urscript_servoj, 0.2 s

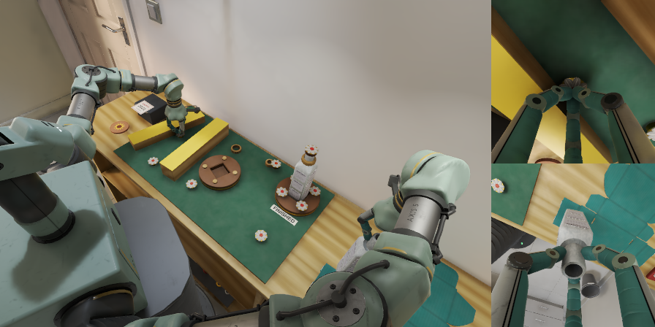R joints 121 29 -121 59 -96 112 -121, 601 -284 318, 0 0 -100, 30 -95 0, 23, tips 0 -19 145, 16 11 146, -17 11 146. L joints 100 76 -121 81 -108 82 -106, 424 578 43, 0 1 -100, 7 -100 -1, 0, tips 0 7 147, 6 -5 147, -7 -4 147. Torso joints 326. Base. Camera 179 -366 898, 36 55 -75, 86 -50 4
servoj([2.1202, 0.5059, -2.1159, 1.0339, -1.6766, 1.9614, -2.1109]) # right
rq_move(214) # right
set_thumb([0.000, -0.019, 0.145]) # right
set_index([0.016, 0.011, 0.146]) # right
set_middle([-0.017, 0.011, 0.146]) # right
servoj([1.7519, 1.3188, -2.1160, 1.4169, -1.8817, 1.4309, -1.8436]) # left
rq_move(255) # left
set_thumb([0.000, 0.007, 0.147]) # left
set_index([0.006, -0.005, 0.147]) # left
set_middle([-0.007, -0.004, 0.147]) # left
set_torso([0.326])
set_base([0.000, 0.000, 0.0000])

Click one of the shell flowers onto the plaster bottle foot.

servoj([2.1219, 0.5038, -2.1166, 1.0307, -1.6764, 1.9645, -2.1137]) # right
rq_move(241) # right
set_thumb([0.002, 0.001, 0.136]) # right
set_index([-0.009, -0.004, 0.130]) # right
set_middle([0.008, -0.002, 0.131]) # right
servoj([1.7479, 1.3256, -2.1166, 1.4502, -1.8917, 1.4240, -1.8124]) # left
set_thumb([0.000, 0.004, 0.145]) # left
set_index([0.000, -0.002, 0.144]) # left
set_middle([-0.003, -0.002, 0.144]) # left
set_base([0.000, 0.000, -0.0004])
